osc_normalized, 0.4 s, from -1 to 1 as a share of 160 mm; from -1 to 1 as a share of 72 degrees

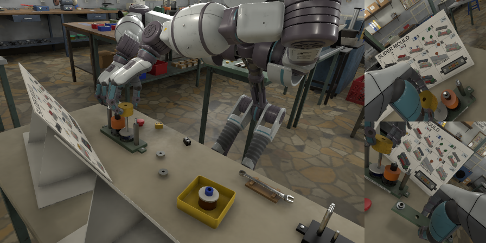R 601 -351 62, 0 0 -100, 100 0 0, 24, tips 21 35 153, 30 79 155, 6 80 155. L 690 -122 148, 0 0 -100, -99 16 0, 41, tips 22 -26 153, 30 -88 155, 5 -85 155. Base. Camera 1152 532 514, -67 -57 -47, -67 74 7

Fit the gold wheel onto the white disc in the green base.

[0.000, 0.000, 0.000, 0.000, 0.000, 0.000, 0.84, 0.000, 0.000, 0.000, 0.000, 0.000, 0.000, 0.000, 0.000, 0.000, -0.004, -0.005, -0.045, 0.000, 0.000, 0.000, 0.57, 0.000, 0.000, 0.000, 0.000, 0.000, 0.000, 0.000, 0.000, 0.000, 0.000, 0.000, 0.000]
